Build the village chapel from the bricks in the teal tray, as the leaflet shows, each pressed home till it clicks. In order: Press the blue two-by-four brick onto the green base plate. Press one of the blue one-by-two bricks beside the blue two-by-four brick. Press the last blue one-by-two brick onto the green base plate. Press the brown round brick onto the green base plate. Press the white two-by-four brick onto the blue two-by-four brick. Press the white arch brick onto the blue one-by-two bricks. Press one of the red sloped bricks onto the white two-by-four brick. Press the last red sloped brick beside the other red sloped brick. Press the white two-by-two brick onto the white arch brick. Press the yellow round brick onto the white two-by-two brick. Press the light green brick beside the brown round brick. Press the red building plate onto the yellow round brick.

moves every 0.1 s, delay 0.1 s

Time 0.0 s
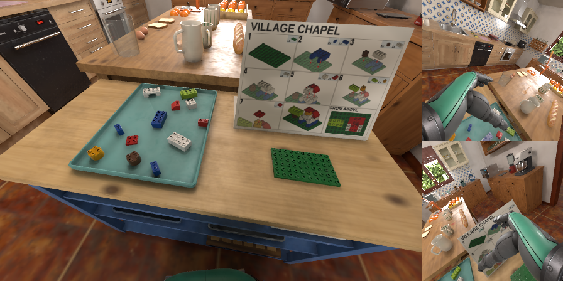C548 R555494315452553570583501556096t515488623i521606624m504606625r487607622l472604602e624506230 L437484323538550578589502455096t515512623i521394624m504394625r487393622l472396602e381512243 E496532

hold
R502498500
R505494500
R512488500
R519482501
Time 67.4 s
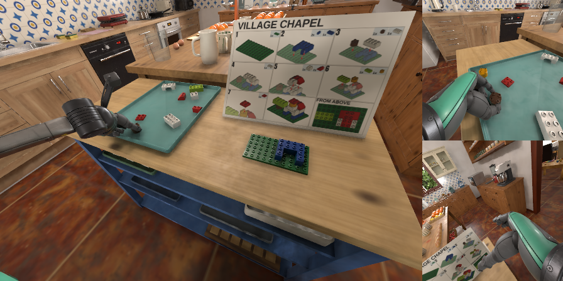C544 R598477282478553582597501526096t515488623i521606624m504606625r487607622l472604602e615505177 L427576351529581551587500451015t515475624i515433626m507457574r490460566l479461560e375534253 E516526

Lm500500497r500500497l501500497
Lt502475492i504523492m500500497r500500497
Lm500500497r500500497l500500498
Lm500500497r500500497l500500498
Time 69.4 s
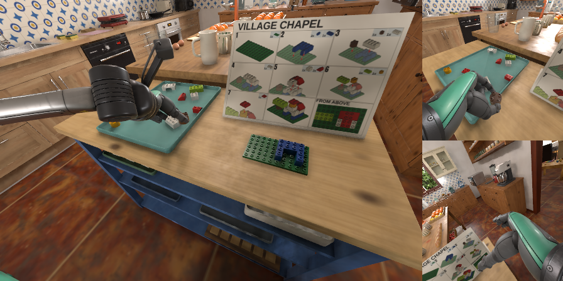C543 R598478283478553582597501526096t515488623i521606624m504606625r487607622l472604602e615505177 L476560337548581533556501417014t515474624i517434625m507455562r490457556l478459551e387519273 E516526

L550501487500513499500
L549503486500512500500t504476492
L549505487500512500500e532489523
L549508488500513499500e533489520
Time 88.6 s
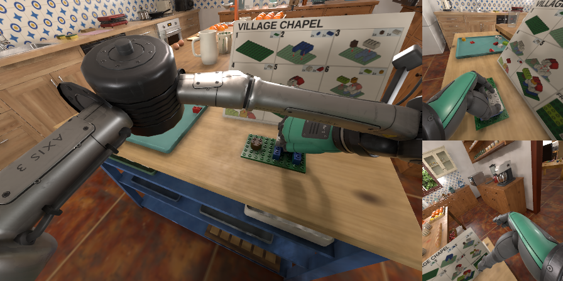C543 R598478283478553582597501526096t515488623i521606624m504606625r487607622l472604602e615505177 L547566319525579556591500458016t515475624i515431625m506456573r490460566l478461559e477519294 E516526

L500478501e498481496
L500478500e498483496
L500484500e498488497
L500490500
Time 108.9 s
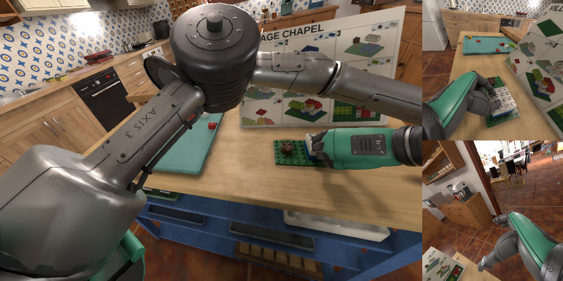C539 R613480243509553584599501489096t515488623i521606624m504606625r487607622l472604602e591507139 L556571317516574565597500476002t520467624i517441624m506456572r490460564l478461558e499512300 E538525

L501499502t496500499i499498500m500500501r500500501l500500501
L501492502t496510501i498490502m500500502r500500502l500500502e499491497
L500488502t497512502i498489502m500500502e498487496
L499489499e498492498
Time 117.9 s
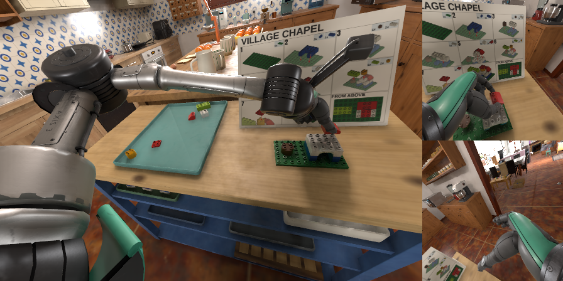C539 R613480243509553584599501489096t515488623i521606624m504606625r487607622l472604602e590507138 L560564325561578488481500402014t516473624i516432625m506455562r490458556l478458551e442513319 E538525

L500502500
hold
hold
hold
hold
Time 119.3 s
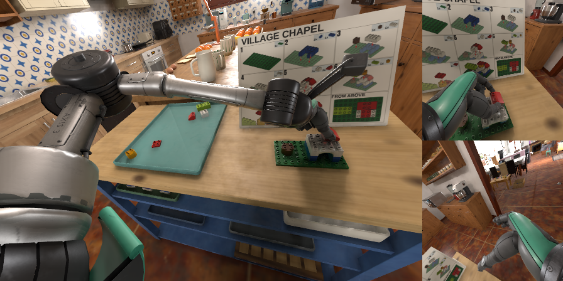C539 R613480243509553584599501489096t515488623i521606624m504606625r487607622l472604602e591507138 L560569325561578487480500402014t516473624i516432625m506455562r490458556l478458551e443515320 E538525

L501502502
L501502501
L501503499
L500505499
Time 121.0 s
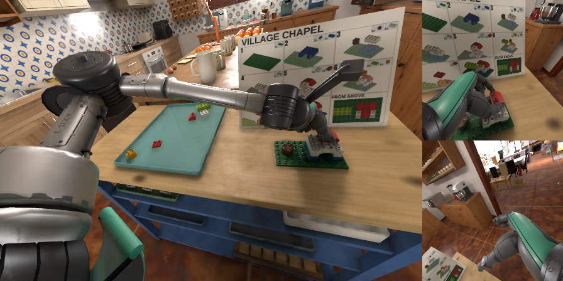C539 R613481243509553584599501489096t515488623i521606624m504606625r487607622l472604602e591508138 L561570325562578487480500402014t518473624i517432625m506455562r490458556l478458551e444515320 E538525

L501502500t500502500i500499500
Lt500502500i500499500
Lt500502500i500498500
hold
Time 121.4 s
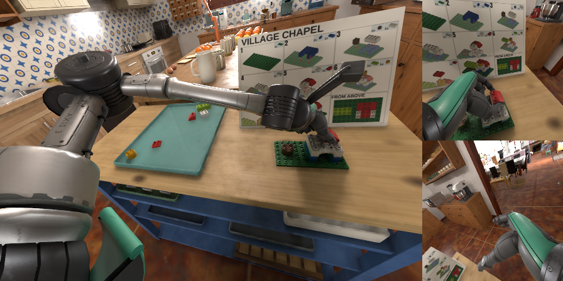C539 R613481243509553584599501489096t515488623i521606624m504606625r487607622l472604602e591508138 L560571325561578487480500402018t519476624i517429625m506455562r490458556l478458551e444515320 E538525

Lt499503500m500501503r500501502l500501502
Lt498503500i499500500m500502507r500501504l501502503
L499497500t498502500i499500500m500502507r500501503l501502505
L497492501t498501500i499499500m500500506r500501506l500501504
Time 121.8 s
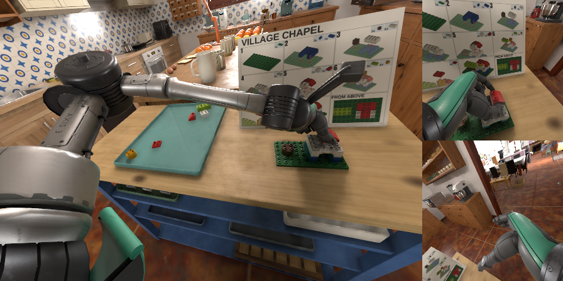C539 R613481243509553584599501489096t515488623i521606624m504606625r487607622l472604602e591508138 L561571325561578487480500402021t518478624i516428625m506456566r490459558l478459553e444515320 E538525

L490486504m500499504l500500503
L483482508500499500500t499501500m500499503r500500504l500500503
L472481513500498500500t499501500i499499500m500500502r500500502
L463484518500497500500t499502500i499498500m500500502r500500502
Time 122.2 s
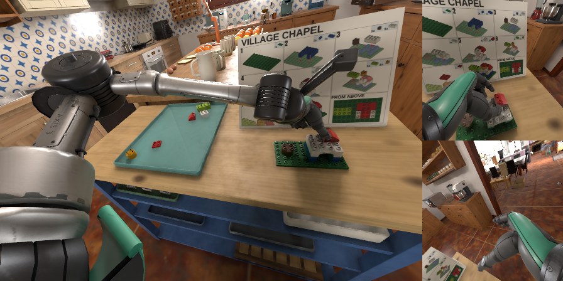C539 R613481243509553584599501489096t515488623i521606624m504606625r487607622l472604602e591508138 L557566327561578488480500402022t516479624i516427625m506456572r490460564l478460558e439514319 E538525

L456488521500497500500i500499500l501500501
L453492523500497500500i500499500
L453495524500497500500t500501500
L453497525500497500500t500501500i500499500
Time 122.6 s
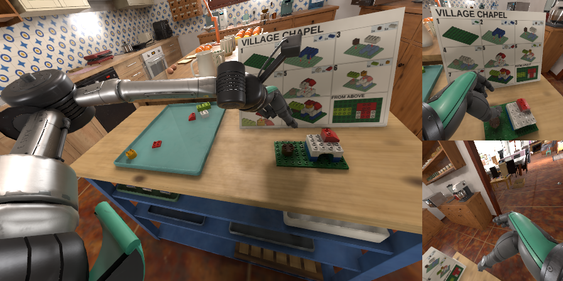C539 R613481243509553584599501489096t515488623i521606624m504606625r487607622l472604602e591508138 L539560336562578491485500401025t515481624i515425625m506456574r490460566l479461559e419519314 E538525

L453499525500497500500t500501500
L453500527500496500500t500502500i500499500
L454500528500496500500i500499500
L454501529500497500500t500501500
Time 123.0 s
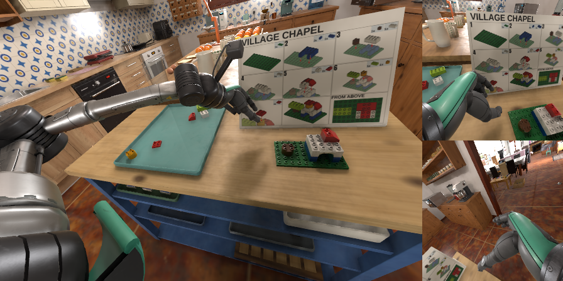C539 R613481243509553584599501489096t515488623i521606624m504606625r487607622l472604602e591508138 L518559347563577494490500401026t515482624i515424625m506456574r490460566l479461559e402529304 E538525

L455502529500497500500e480521478
L456503530500497500500e486520480
L457503532500496500500e488517484
L457502533500496500500e491511487
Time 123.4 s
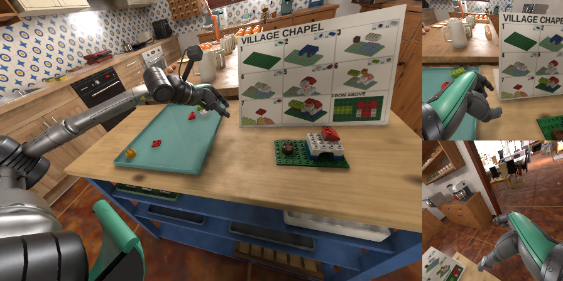C539 R613480243509553584599501489096t515488623i521606624m504606625r487607622l472604602e590507138 L498560360564577497495500400027t515483624i515424625m506456574r490460566l479461559e393537294 E538525

L457505532500497500500e494509490
L458506533500497500500e496507493
L460507534500496500500e498504496
L461508535500496500500e500501500
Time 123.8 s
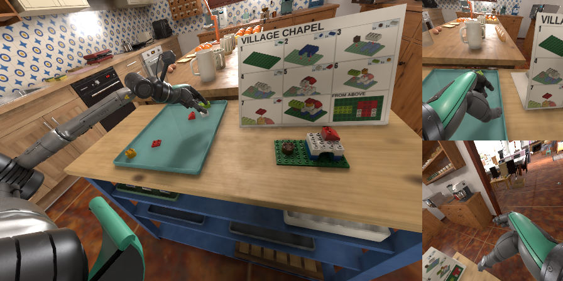C539 R613480243509553584599501489096t515488623i521606624m504606625r487607622l472604602e590507138 L480561374564577500499500400028t515483624i515424625m506456574r490460566l479461559e390541290 E538525

L462509534500497500500e501500501
L464512532500497500500
L471510526501497500500
L478511519501497501500
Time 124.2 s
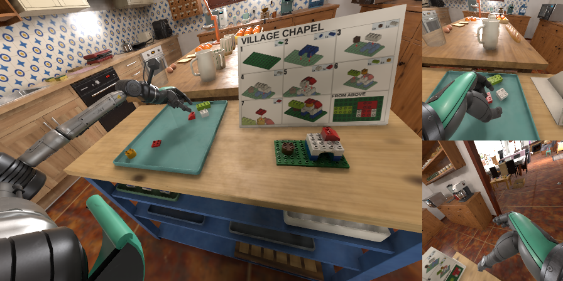C539 R613480243509553584599501489096t515488623i521606624m504606625r487607622l472604602e590507138 L463565389565576502504500400028t515483624i515424625m506456574r490460566l479461559e390541291 E538525

L487507511
L494504505500499500500
L498502502
hold
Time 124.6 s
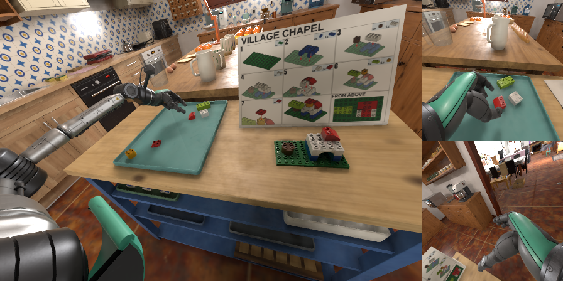C539 R613480243509553584599501489096t515488623i521606624m504606625r487607622l472604602e590507138 L457569395564577504506500400028t515483624i515424625m506456574r490460566l479461559e391540292 E538525

hold
hold
L505504500
L510510500
L512516500
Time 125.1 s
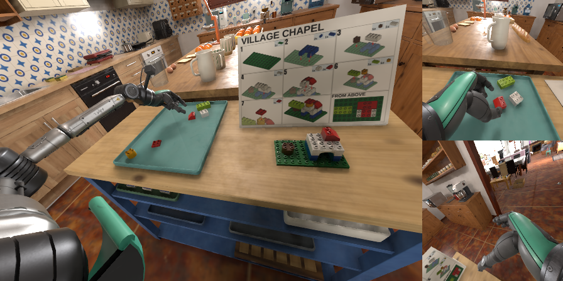C539 R613480243509553584599501489096t515488623i521606624m504606625r487607622l472604602e590507138 L458570395564577504507500400028t515483624i515424625m506456574r490460566l479461559e391540292 E538525

L511519500t500497500i500502500
L507516500
L502511500t501490499i501510499m500500498r500500498l500500499
L500505500t500497500i500503500m500501500r500501500l500501500
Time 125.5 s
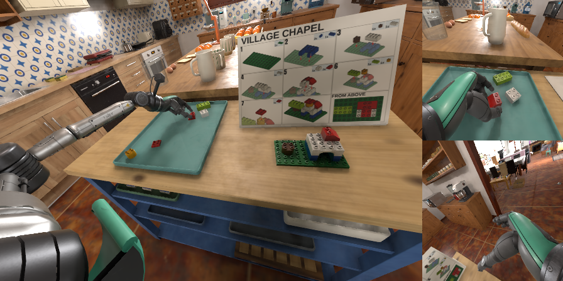C539 R613480243509553584599501489096t515488623i521606624m504606625r487607622l472604602e590507138 L462577395564577504507500400025t515481624i515425625m506456574r490460566l479461559e392538294 E538525

Lt500492499i500507499m500500499r500500499l500500499
Lt499502501i499498501m500500501r500500501l500500501
hold
Lt501494499i501506499m500500499r500500499l501500500
Lt501482495i502519495m500500497r500500497l500500497
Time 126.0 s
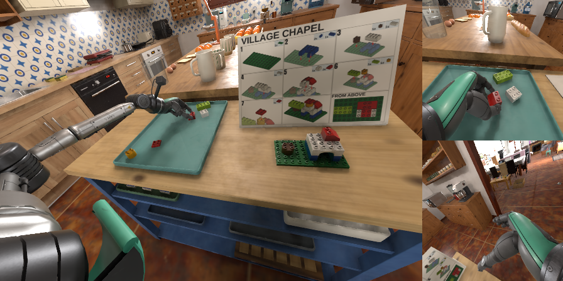C539 R613480243509553584599501489096t515488623i521606624m504606625r487607622l472604602e590507138 L462579395564577504507500400019t515477625i515429626m506457574r490460566l479461560e392538294 E538525

Lt500498500i500502500m500500501r500500501l500500501
L500499500t500494499i500506499m500500501r500500501l500500501
Lt501485496i502515496m500500498r500499498l500499499
Lt502476492i503523492r500500497l501500497
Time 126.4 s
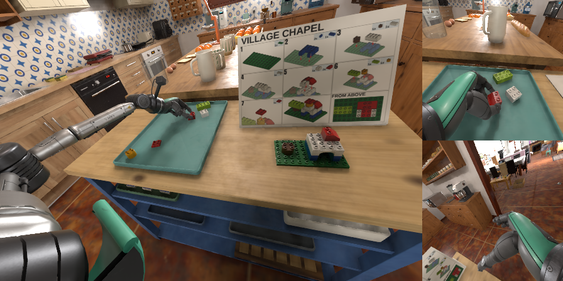C539 R613480243509553584599501489096t515488623i521606624m504606625r487607622l472604602e590507138 L462579395564577504507500400015t515474624i515431625m506457573r490460566l479461559e392538294 E538525

Lt502477493m500500497r500500497l501500497
Lt502477493i504523492m500500497r500500497l501499498
Lm500500497l500500498
Lm500500497r500500497l500500498
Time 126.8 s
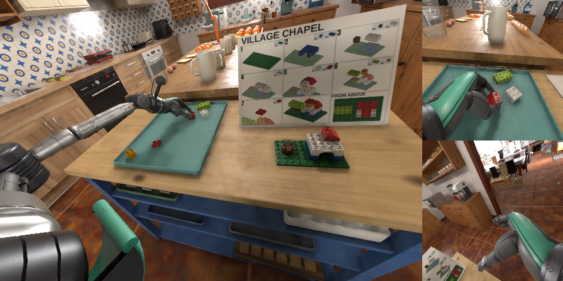C539 R613480243509553584599501489096t515488623i521606624m504606625r487607622l472604602e590507138 L462579395564577504507500400013t515473624i515433625m507457569r490460562l479460556e392538294 E538525

hold
L501496499m500500497r500499497l500499498
L502491498
L506483495500501500500
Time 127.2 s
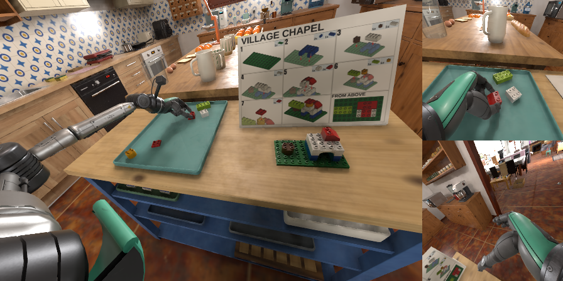C539 R613480243509553584599501489096t515488623i521606624m504606625r487607622l472604602e590507138 L462578395564577504507500400013t515473624i515432625m507457566r490460559l479460553e392538294 E538525

L512476491500502500500m500499498r499499498l500499498
L520472485500503500500
L527471480500504500500
L533475475500504500500
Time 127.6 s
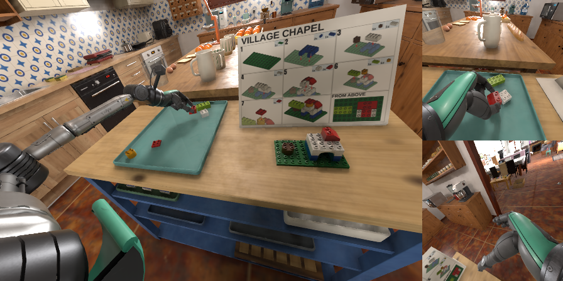C539 R613480243509553584599501489096t515488623i521606624m504606625r487607622l472604602e590507138 L467569391564577503504500400013t515473624i515432625m507456563r490458556l478458551e392538293 E538525

L537479472500504500500
L540484470500504500500
L541487469500504500500
L541490469499504500500
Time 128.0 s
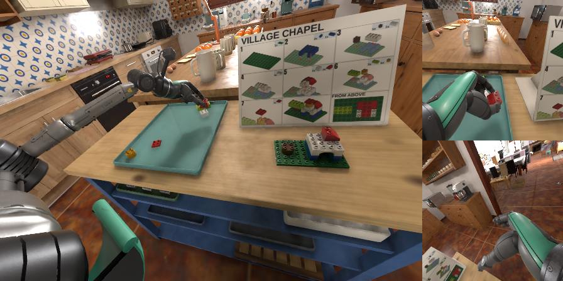C539 R613480243509553584599501489096t515488623i521606624m504606625r487607622l472604602e590507138 L483559379564577500499501400014t515473624i515433625m507456563r490458556l478458551e393537294 E538525

L542491469499504499500
L542493468500504499500
L542495468500504500500
L542495468500504500500
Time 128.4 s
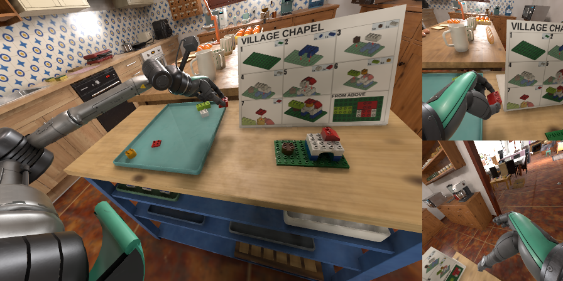C539 R613480243509553584599501489096t515488623i521606624m504606625r487607622l472604602e590507138 L501556366564577496493500400014t515473624i515433625m507456563r490458556l478458551e396533298 E538525

L542497468500504500500e518484517
Re500499499 L541499468500504500500e520481516
L541499468500504500500e523481516
L542502469500504500500e526482517
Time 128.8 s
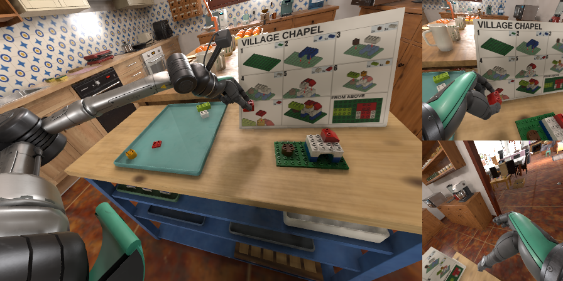C538 R613481243509553584599501489096t515488623i521606624m504606625r487607622l472604602e591508138 L519555352564577492487500401014t515473624i515433625m507456563r490458556l478458551e404527306 E538525

L542503469500504500500e530483517
L541506469500504499500e534485516
L539510469500504499500e535485514
L535513473500504500500e534491513
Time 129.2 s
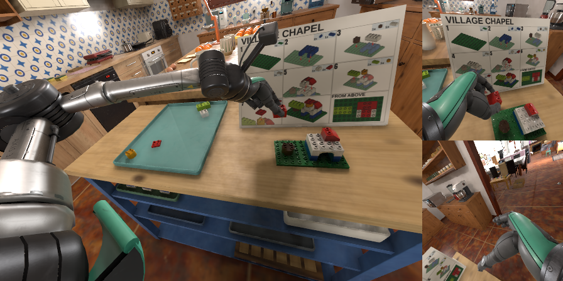C539 R613480243509553584599501489096t515488623i521606624m504606625r487607622l472604602e590507138 L537556338563577489482500402014t515473624i515433625m507456563r490458556l478458551e417519313 E538525

L529517478500503500500e530497511
L520517484500502499500e523498507
L511514490500502499500e515501504
L505509496e506504503
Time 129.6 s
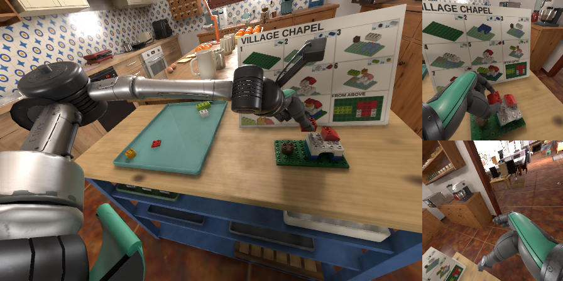C539 R613480243509553584599501489096t515488623i521606624m504606625r487607622l472604602e590507138 L550563328562577486477500403014t515473624i515433625m507456563r490458556l478458551e430516317 E538525

L501506499
hold
hold
L500499500
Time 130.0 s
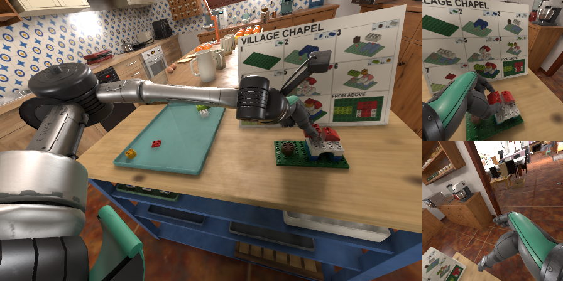C539 R613480243509553584599501489096t515488623i521606624m504606625r487607622l472604602e590507138 L551566327563577485476500403014t515473624i515433625m507456563r490458556l478458551e431517318 E538525

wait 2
L504500499500498500500
L509501498500497500500
L509502498
L506502498
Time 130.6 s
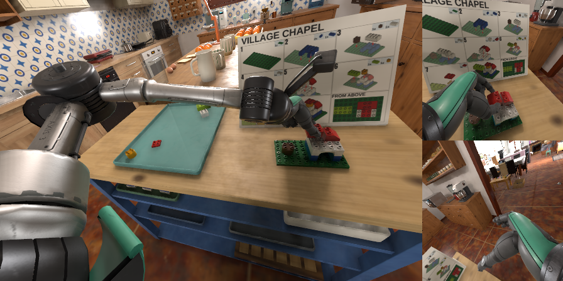C539 R613480243509553584599501489096t515488623i521606624m504606625r487607622l472604602e590507138 L553566327563577487479500402014t515473624i515433625m507456563r490458556l478458551e434517318 E538525

L502503499
L500505500
L499505499
hold
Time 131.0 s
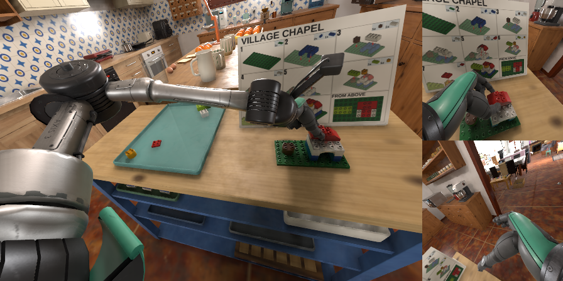C539 R613480243509553584599501489096t515488623i521606624m504606625r487607622l472604602e590507138 L555568326563577487479500402014t515473624i515433625m507456563r490458556l478458551e436517319 E538525

L499501499
L499501501
L500502502
L501502502
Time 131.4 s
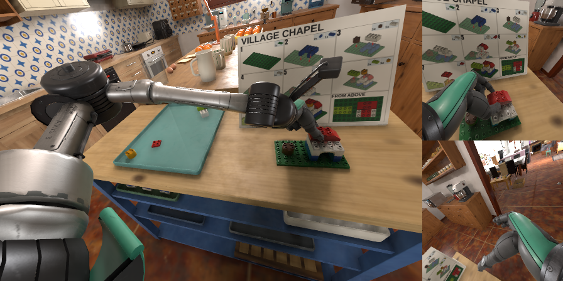C539 R613480243509553584599501489096t515488623i521606624m504606625r487607622l472604602e590507138 L555568326563576487479501402013t515473624i515433625m507456563r490458556l478458551e436518319 E538525

L502502500
L502502499
L501504499
L499507499
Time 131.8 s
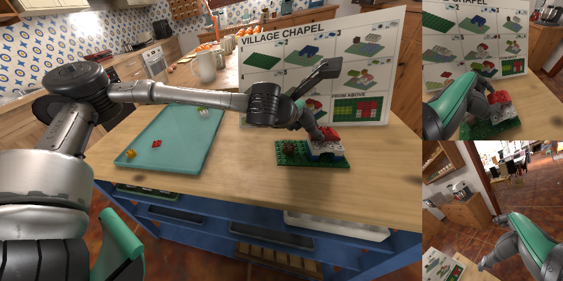C539 R613480243509553584599501489096t515488623i521606624m504606625r487607622l472604602e590507138 L555569326563576487479501402013t515473624i515433625m507456563r490458556l478458551e436518319 E538525

L499510500
L500513500
L500511499
L500511499
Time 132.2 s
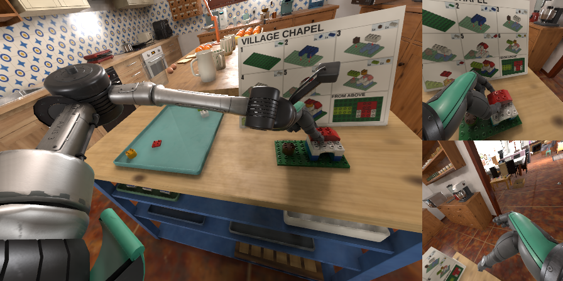C539 R613480243509553584599501489096t515488623i521606624m504606625r487607622l472604602e591507138 L555570327564576487479501402013t517473624i516433625m507456563r490458556l478458551e436519320 E538525

hold
hold
hold
L501507499
L501505499t500483495i502517495r500499500
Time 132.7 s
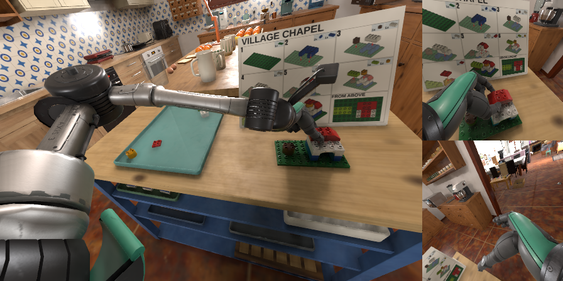C539 R613480243509553584599501489096t515488623i521606624m504606625r487607622l472604602e591507138 L555570327564576487479501402013t517473624i516432625m507456563r490458556l478458551e436519320 E538525

L501503499t500494499i500506499
L501502499t500501500i500499500r500501500
Lt500501500i500499500r500501500
L500502500t500502500i500499500
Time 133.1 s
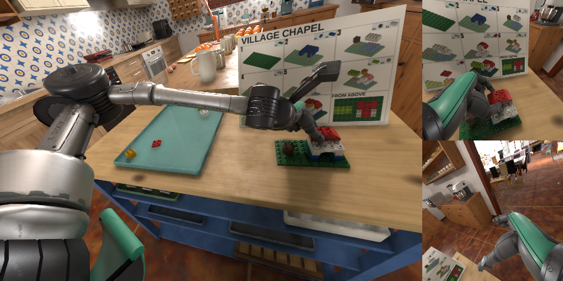C539 R613480243509553584599501489096t515488623i521606624m504606625r487607622l472604602e590507138 L555570326563576487479501402016t517474624i516430625m507456563r490458556l478458551e436519319 E538525

L500501500t500502500i500499500
Lt499503500i500498500
hold
Lt499503500i500500499
L500500500i500502500
L499497500
L497492501500499500500t499502500e498493498
L490485505500498500500
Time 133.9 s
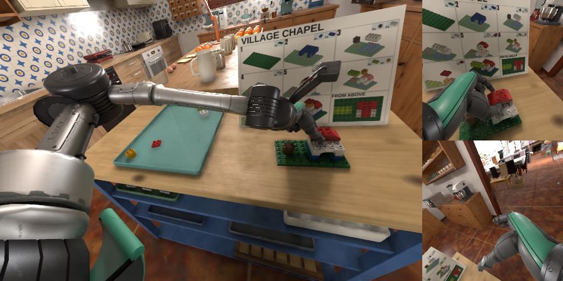C539 R613480243509553584599501489096t515488623i521606624m504606625r487607622l472604602e590507138 L555570326563577487479500402019t518477624i516429625m507456563r490459556l478458551e436519319 E538525

L482479509500497500500t500502500i500499500m500500502r500500501l500501501
L470480516500495500500t499502500i500497500m500501506r500501504
L461483522500493500500t498502500i499496500m500502507r500499505l501502505
L455488526500492500500m500501507r500501506l501501504
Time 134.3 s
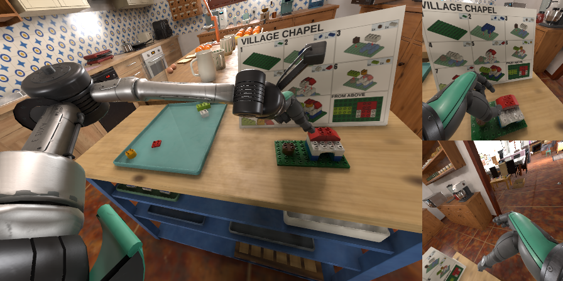C539 R613480243509553584599501489096t515488623i521606624m504606625r487607622l472604602e590507138 L547562331564576490484500401021t517479624i516429625m507456565r490459558l478459552e427517317 E538525

L453492528500492501500t499502500i499497500m500500505
L453496529500493501500r500501503l501501503
L453499530500493500500t500502500i500498500m500499502r500500502
L453500532500492500500r500500502l500500502
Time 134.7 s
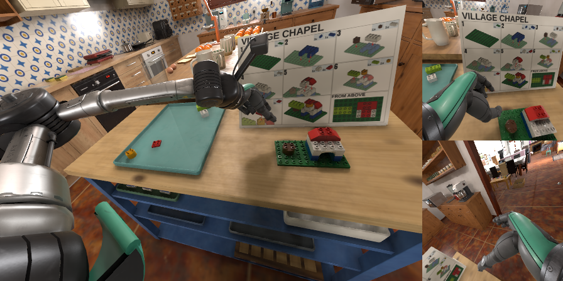C539 R613480243509553584599501489096t515488623i521606624m504606625r487607622l472604602e590507138 L527559343564577497495500400025t515481624i515425625m507457573r490460564l479461556e410524309 E538525

L454501533500492501500l500500501
L456503534500492501500r500500501l500500501
L457504536500492500500l500500501
L458505537500492500500
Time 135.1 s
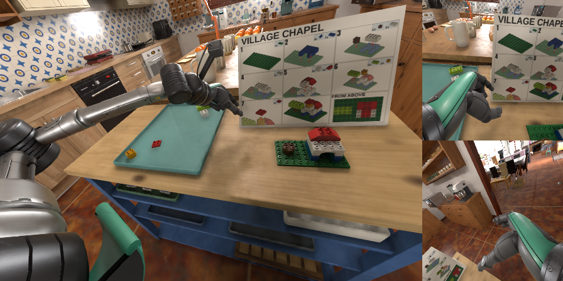C539 R613480243509553584599501489096t515488623i521606624m504606625r487607622l472604602e590507138 L507559357564577504507500400027t516482624i515424625m507456574r490460566l479461559e398532300 E538525

L459505538500492500500
L460506538500492500500
L461507539501492500500e496506494
L463510539501492500500e499505498
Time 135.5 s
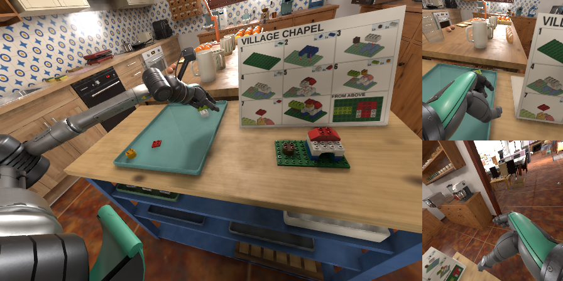C539 R613480243509553584599501489096t515488623i521606624m504606625r487607622l472604602e590507138 L489561374563576512518500402027t516482624i515424625m507456574r490460566l478461559e393535295 E538525

L466512537500492500500e501502500
L472512531500493500500e502499501
L478511523500494501500e502498502
L487509514e502499501
